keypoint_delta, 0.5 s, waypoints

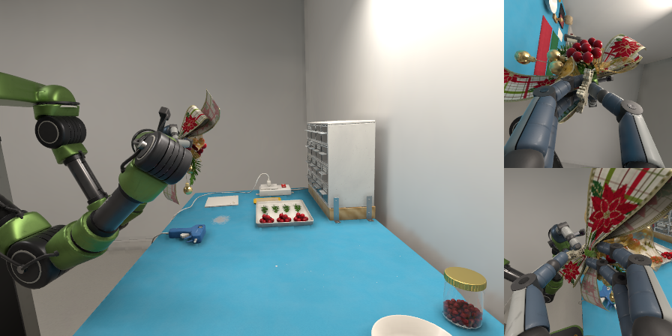R -199 44 711, 12 4 99, 95 28 -13, 34, tips 0 -39 146, 12 22 148, -12 3 147. L -216 48 766, 41 5 -91, 10 -99 -1, 0, tips 0 7 143, 12 -10 147, -12 -11 147. Camera 364, -1 17 99, 100 6 0

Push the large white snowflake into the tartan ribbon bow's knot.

R500500501487496501512503498t500499500i500518496m500511498 L501500499499505501500496501t500471481i500526486m500527485
